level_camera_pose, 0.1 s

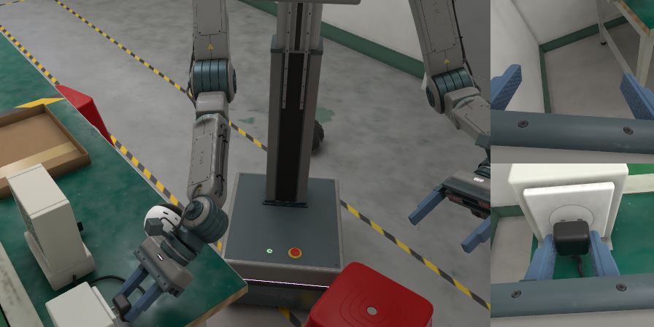R -214 717 495, -67 50 -54, -63 -1 77, 35. L 337 581 554, -76 41 -51, -39 35 85, 110. Camera 775, 0 62 79, 100 0 0
R446679374433550446437499577035 L584645388424541449461535585110

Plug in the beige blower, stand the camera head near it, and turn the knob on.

R444679372433550445437499577000
